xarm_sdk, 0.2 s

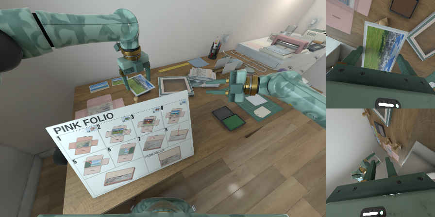R 548 -192 224, 39 84 -37, -46 -16 -87, 28. L 601 113 208, 1 0 -100, 60 -80 1, 96. Base. Head 0 50. Camera 188 0 515, 64 0 -77, 0 -100 0
right.set_servo_cartesian([547.9, -191.6, 223.7, -112.9, 19.1, -32.9])
right.set_gripper_position(214)
left.set_servo_cartesian([600.6, 112.9, 207.7, 179.4, -0.4, 36.8])
left.set_gripper_position(744)
base.move(0.0, 0.0, 0.0)
head.move(0.0, 50.0)

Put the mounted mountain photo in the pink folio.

right.set_servo_cartesian([546.8, -236.0, 224.3, -127.4, 23.2, -49.7])
left.set_servo_cartesian([606.3, 170.8, 198.1, 179.4, -0.4, 54.2])
left.set_gripper_position(722)
base.move(0.0, 0.1, 0.0)
